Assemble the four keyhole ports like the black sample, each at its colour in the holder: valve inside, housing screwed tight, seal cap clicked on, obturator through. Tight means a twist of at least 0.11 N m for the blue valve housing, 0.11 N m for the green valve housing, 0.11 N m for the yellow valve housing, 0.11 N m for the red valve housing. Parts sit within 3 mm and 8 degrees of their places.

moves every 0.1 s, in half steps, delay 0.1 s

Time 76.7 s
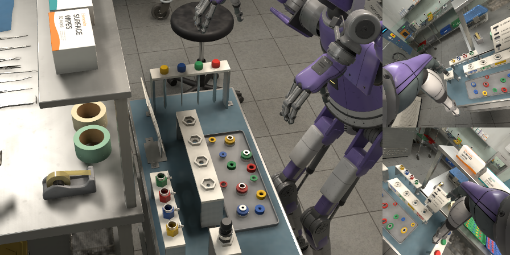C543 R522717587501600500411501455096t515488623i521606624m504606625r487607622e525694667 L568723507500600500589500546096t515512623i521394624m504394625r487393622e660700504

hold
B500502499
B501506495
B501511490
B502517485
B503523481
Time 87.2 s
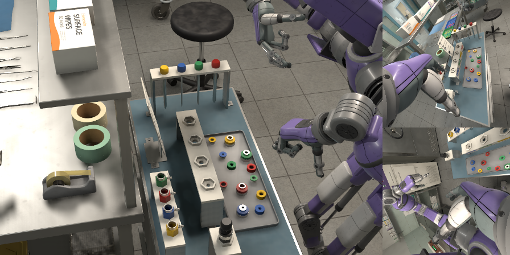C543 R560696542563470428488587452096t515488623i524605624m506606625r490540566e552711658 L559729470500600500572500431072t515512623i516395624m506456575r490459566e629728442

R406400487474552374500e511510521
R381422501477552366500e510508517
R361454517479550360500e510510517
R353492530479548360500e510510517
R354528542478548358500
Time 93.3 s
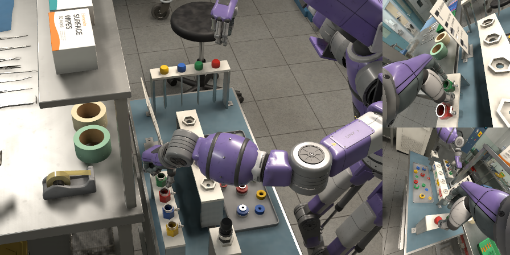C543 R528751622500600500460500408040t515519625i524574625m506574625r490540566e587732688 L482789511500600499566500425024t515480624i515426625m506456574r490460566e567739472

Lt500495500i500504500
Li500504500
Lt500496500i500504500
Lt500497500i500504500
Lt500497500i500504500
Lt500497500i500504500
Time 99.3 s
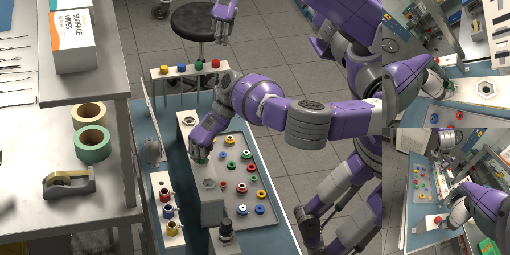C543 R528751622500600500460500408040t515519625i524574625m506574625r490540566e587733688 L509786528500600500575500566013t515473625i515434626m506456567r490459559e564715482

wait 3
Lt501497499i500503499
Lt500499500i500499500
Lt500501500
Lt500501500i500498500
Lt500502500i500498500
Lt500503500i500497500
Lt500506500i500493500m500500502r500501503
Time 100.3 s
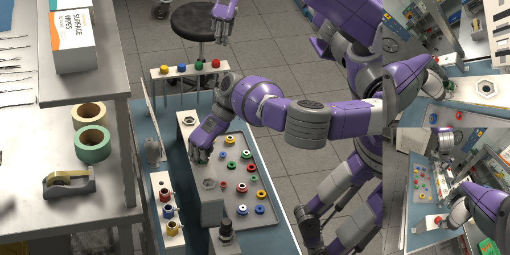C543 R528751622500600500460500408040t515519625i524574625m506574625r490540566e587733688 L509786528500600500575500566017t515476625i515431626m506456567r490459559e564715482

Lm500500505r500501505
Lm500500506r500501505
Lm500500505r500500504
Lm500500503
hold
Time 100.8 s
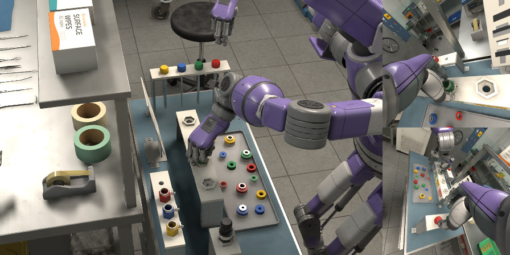C543 R528751622500600500460500408040t515519625i524574625m506574625r490540566e587733688 L509786528500600500575500566025t515481625i515425626m506456573r490460565e564715482

L500488500m500500501r500500501
L500466500500502500500
L492450485500518500500
L479444458500544500500
L467460431500568500500t500499500e564498415
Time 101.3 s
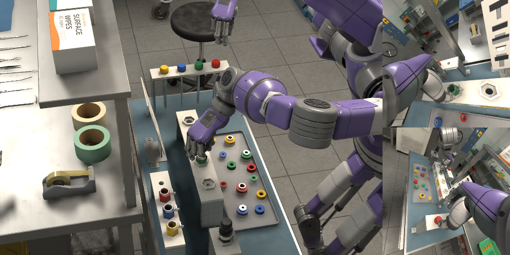C543 R528751622500600500460500408040t515519625i524574625m506574625r490540566e587733688 L507777524500600500584500554025t515481625i515425626m506456574r490460566e569712476

L459484414500586500500e570518411
L457504411500590500500e565526423
L462510422500580500500e549530443
L465508432500572502500e532534462
L466504436500568502500
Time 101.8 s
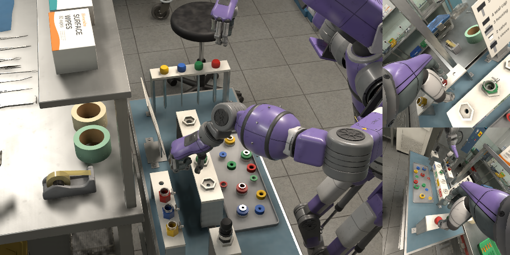C543 R528751622500600500460500408040t515519625i524574625m506574625r490540566e587732688 L497776504501600500599499484025t516481625i515425626m506456574r490460566e583718459

L468508435500566500500
L466506436500566500500e482566500
L468512439500564502500e466574514
L473534445500558502500e459572527
L478550456500546502500
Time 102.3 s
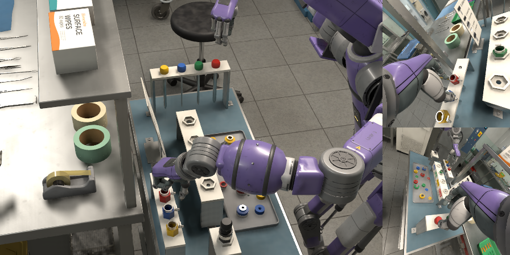C543 R528751622500600500460500408040t515519625i524574625m506574625r490540566e587732688 L488780487500600500575500434025t516480625i515425626m506456574r490460566e577734461

L489556475498528500500
L495542491
L500520498
hold
L500500500
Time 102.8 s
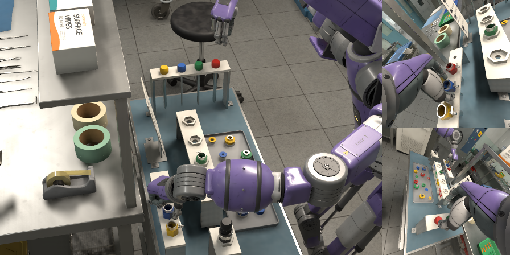C543 R528751622500600500460500408040t515519625i524574625m506574625r490540566e587732688 L487789484500600500566500425025t516480625i515425626m506456574r490460566e574740464

L500500500500500500500
Lt499496500i499504500
Lt499494500i499505500
Li500505500
Lt500495500i500506500
Lt500495500i500506500
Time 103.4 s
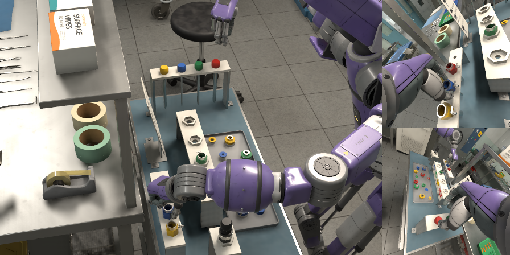C543 R528751622500600500460500408040t515519625i524574625m506574625r490540566e587732688 L487789484500600500566500425017t515475625i515430626m506456574r490460566e574740464

Lt500495500i500506500
Lt500499499i500502499
Lt501495498i501506498m500500499r500500499
L500496500t501494498i501507498m500500497r500500497
L500478500i501506499
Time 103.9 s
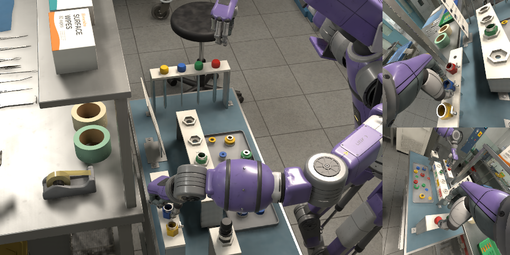C543 R528751622500600500460500408040t515519625i524574625m506574625r490540566e587732688 L487789484500600500566500425013t515473624i515434625m506456573r490460565e574739464

L498454500m500500497r500500497
L500432500m500500497r500500497
L500418500m500500497
L500412500e493454509
L504416503500494500500m500500497r500499498e500454502
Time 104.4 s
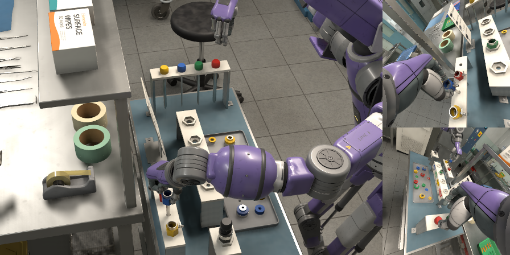C543 R528751622500600500460500408040t515519625i524574625m506574625r490540566e587732688 L487771484500600500566500425013t515473624i515434625m507456568r490460561e573731465

L518428516500470500500e535458472
L532446528500446500500
L543468535500432500500
L545478541502424500500
L546492543502420500500
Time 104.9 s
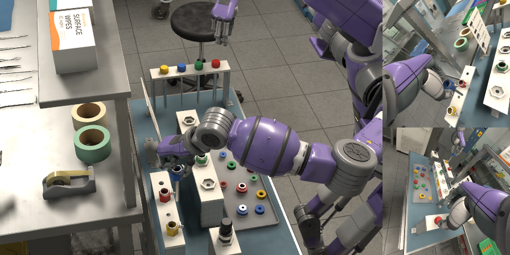C543 R528751622500600500460500408040t515519625i524574625m506574625r490540566e587733688 L495758491500600499593500464013t515473624i515434625m507456566r490459559e586721456

L546492545502418500500e522460497
L548492544502416500500e505454511
L552490548502408500500e487448528
L557490551500400500500
L546508543500418498500
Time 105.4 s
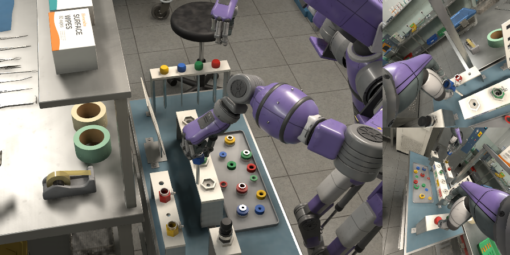C543 R528751622500600500460500408040t515519625i524574625m506574625r490540566e587732688 L509756503500600500591500542013t515473624i515434625m507456566r490459559e586709460

L532532530500442498500
L516544514500468498500
L507536505
L502520502
hold
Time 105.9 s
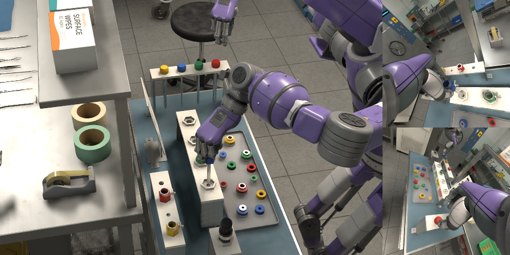C543 R528751622500600500460500408040t515519625i524574625m506574625r490540566e587732688 L513764507500600499575501566013t515473624i515434625m507456566r490459559e580710465

L500502500
hold
hold
L498500500
L498502500
L498502500
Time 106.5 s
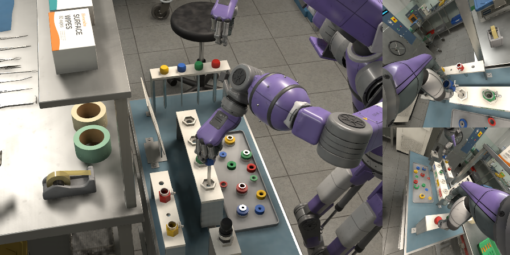C543 R528751622500600500460500408040t515519625i524574625m506574625r490540566e587732688 L513764507500600500575500566013t515473624i515434625m507456566r490459559e580710465

hold
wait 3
L500502500
L500506500
L500510500
L500510500
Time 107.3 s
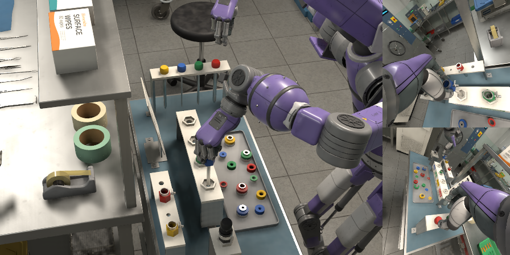C543 R528751622500600500460500408040t515519625i524574625m506574625r490540566e587732688 L513765507500600500575500566013t515473624i515434625m507456566r490459559e579711465

hold
hold
hold
L500520500
L502542500e496512499
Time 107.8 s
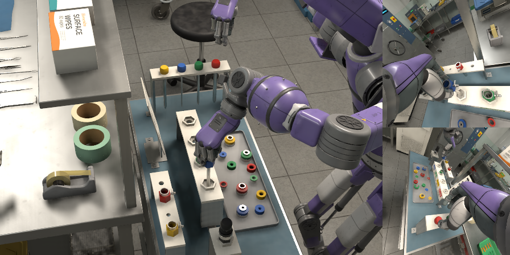C543 R528751622500600500460500408040t515519625i524574625m506574625r490540566e587732688 L513766507500600500575500566013t515473624i515434625m507456566r490459559e579712465

L502560500e492518499
L502564500
L500558500
L502552500
L500534500
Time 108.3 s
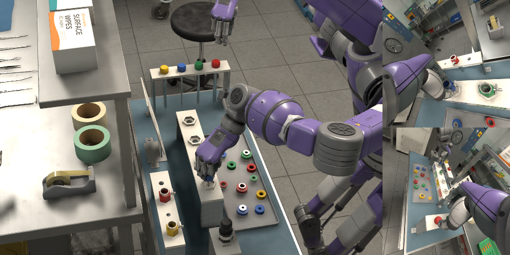C543 R528751622500600500460500408040t515519625i524574625m506574625r490540566e587732688 L513782507500600500575500566013t515473624i515434625m507456566r490459559e577718465

L500526500
L500516500
hold
hold
Lt500496499i500504499
Lt500499500i500501500
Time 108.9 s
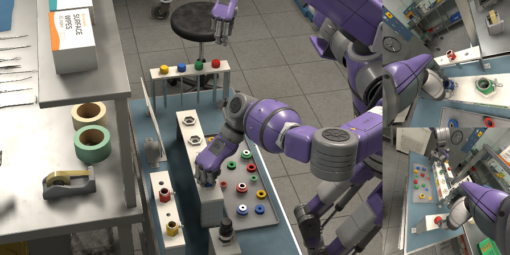C543 R528751622500600500460500408040t515519625i524574625m506574625r490540566e587732688 L513786507500600500575500566013t515473624i515434625m507456566r490459559e576720465

Lt500501500i500499500
Lt500501500i500499500
Lt500502500i500498500
Lt500503500i500497500
Lt500506500i500494500m500500501r500500501
Lm500500504r500501504
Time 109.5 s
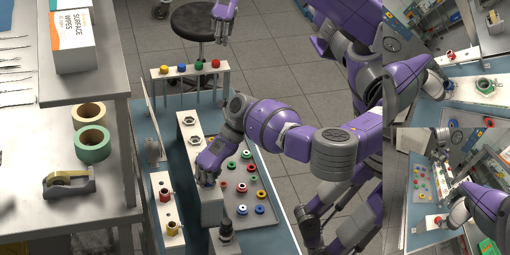C543 R528751622500600500460500408040t515519625i524574625m506574625r490540566e587732688 L513786507500600500575500566019t515477624i515430626m507456566r490459559e576720465

Li500496500m500500506r500501505
Lm500500506r500501505
L500496500
L500482500m500500502
L496464499500506500500r500500501
